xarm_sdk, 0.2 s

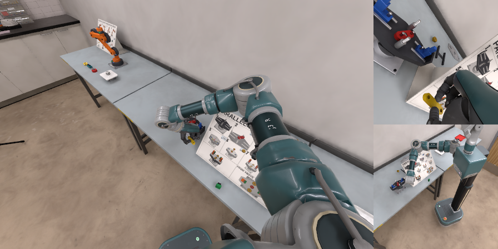R 480 -198 923, -36 -7 -93, 23 -97 -1, 3, tips 18 33 107, 18 58 108, 7 45 63, -10 43 56, -22 42 51. Base. Camera 127 -31 1515, 60 -23 -76, -36 -93 0
arm.set_servo_cartesian([480.0, -197.7, 923.1, -179.3, 21.7, 13.6])
arm.set_gripper_position(29)
arm.move_thumb(17.7, 33.2, 106.5)
arm.move_index(18.3, 57.8, 108.2)
arm.move_middle(6.6, 45.0, 63.2)
arm.move_ring(-9.9, 43.1, 56.4)
arm.move_little(-21.6, 41.7, 51.1)
base.move(0.0, 0.0, 0.0)

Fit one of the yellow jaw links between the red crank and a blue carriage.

arm.set_servo_cartesian([542.0, -202.0, 938.3, -179.1, 21.0, 10.2])
arm.set_gripper_position(1)
arm.move_thumb(18.0, 39.1, 103.6)
arm.move_index(19.4, 50.8, 104.2)
arm.move_middle(6.6, 45.0, 62.9)
arm.move_ring(-10.0, 43.4, 56.2)
arm.move_little(-21.1, 41.7, 50.8)
base.move(0.2, 0.0, 0.0)
